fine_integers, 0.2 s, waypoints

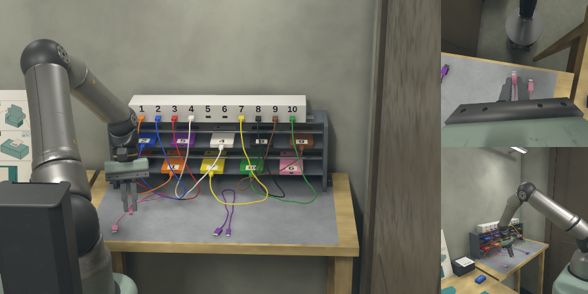R 515 -2 80, -33 -8 -94, -24 97 0, 11. Camera -1127 -412 978, 91 9 -40, 9 -100 -3
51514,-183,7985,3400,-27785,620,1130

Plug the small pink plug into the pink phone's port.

51098,-4756,10882,7936,-26872,1500,0
